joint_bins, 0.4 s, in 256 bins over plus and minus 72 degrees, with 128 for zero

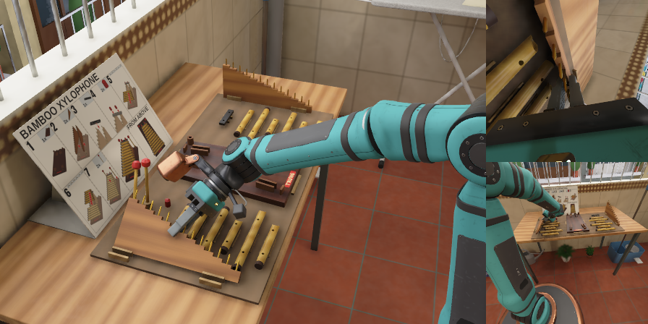R joints 32 4 120 69 61 -45, 686 -180 836, 63 56 -54, 13 60 79, 10. Camera 432 609 1646, 10 -79 -60, -99 -13 0

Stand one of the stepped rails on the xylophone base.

127 125 126 123 126 133 0
